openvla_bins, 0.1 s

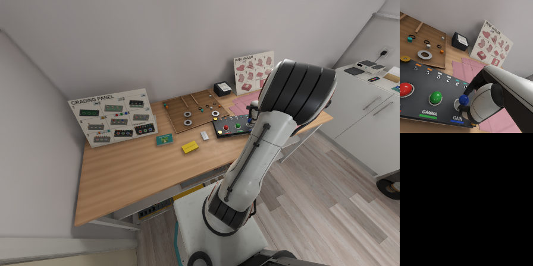R 344 -88 902, -1 62 78, 9 -78 62, 16, tips 22 41 176, 22 92 178, 9 63 91, -14 59 82, -31 59 74. Base. Camera 732, 0 -63 -78

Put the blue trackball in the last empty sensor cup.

128 128 128 128 128 128 1 128 128 128 128 128 128 128 128 128 128 128 128 128 128 128 128 128 128
